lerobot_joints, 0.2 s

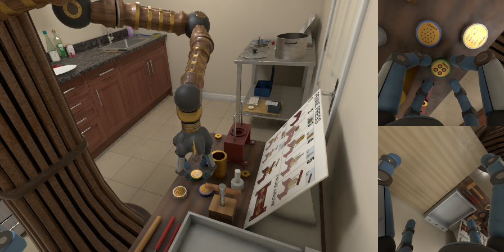R joints -34 99 85 119 79 90 5, 550 -435 368, 0 0 -100, 0 100 0, 195, tips 0 -110 179, 109 0 179, 0 109 179, -109 0 179. L joints 47 78 -116 118 -114 73 -28, 533 161 37, 0 0 -100, -25 -97 0, 60, tips 0 40 179, 40 0 179, 0 -39 178, -40 0 179. Torso joints 430. Camera 809 -354 590, -41 74 -53, 90 43 -10
{"right_j1.pos": -34.1, "right_j2.pos": 99.4, "right_j3.pos": 84.7, "right_j4.pos": 118.8, "right_j5.pos": 79.4, "right_j6.pos": 90.0, "right_j7.pos": 4.9, "right_grip.pos": 100, "right_thumb_x.pos": 0.0, "right_thumb_y.pos": -109.6, "right_thumb_z.pos": 178.9, "right_index_x.pos": 109.4, "right_index_y.pos": 0.0, "right_index_z.pos": 179.0, "right_middle_x.pos": 0.0, "right_middle_y.pos": 109.4, "right_middle_z.pos": 179.0, "right_ring_x.pos": -109.4, "right_ring_y.pos": 0.0, "right_ring_z.pos": 179.0, "left_j1.pos": 47.1, "left_j2.pos": 77.7, "left_j3.pos": -116.2, "left_j4.pos": 117.7, "left_j5.pos": -114.1, "left_j6.pos": 73.4, "left_j7.pos": -27.7, "left_grip.pos": 31, "left_thumb_x.pos": 0.0, "left_thumb_y.pos": 39.8, "left_thumb_z.pos": 179.0, "left_index_x.pos": 39.8, "left_index_y.pos": 0.0, "left_index_z.pos": 178.7, "left_middle_x.pos": -0.2, "left_middle_y.pos": -39.5, "left_middle_z.pos": 178.4, "left_ring_x.pos": -39.8, "left_ring_y.pos": 0.0, "left_ring_z.pos": 178.7, "t1.pos": 430.5}

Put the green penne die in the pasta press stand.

{"right_j1.pos": -34.1, "right_j2.pos": 99.4, "right_j3.pos": 84.7, "right_j4.pos": 118.8, "right_j5.pos": 79.4, "right_j6.pos": 90.0, "right_j7.pos": 4.9, "right_grip.pos": 100, "right_thumb_x.pos": 0.0, "right_thumb_y.pos": -109.6, "right_thumb_z.pos": 178.9, "right_index_x.pos": 109.4, "right_index_y.pos": 0.0, "right_index_z.pos": 179.0, "right_middle_x.pos": 0.0, "right_middle_y.pos": 109.4, "right_middle_z.pos": 179.0, "right_ring_x.pos": -109.4, "right_ring_y.pos": 0.0, "right_ring_z.pos": 179.0, "left_j1.pos": 47.0, "left_j2.pos": 76.9, "left_j3.pos": -117.1, "left_j4.pos": 116.8, "left_j5.pos": -115.2, "left_j6.pos": 72.7, "left_j7.pos": -27.8, "left_grip.pos": 31, "left_thumb_x.pos": 0.0, "left_thumb_y.pos": 39.3, "left_thumb_z.pos": 178.2, "left_index_x.pos": 40.2, "left_index_y.pos": 0.0, "left_index_z.pos": 178.6, "left_middle_x.pos": -0.2, "left_middle_y.pos": -39.7, "left_middle_z.pos": 178.4, "left_ring_x.pos": -40.1, "left_ring_y.pos": 0.0, "left_ring_z.pos": 178.6, "t1.pos": 430.5}
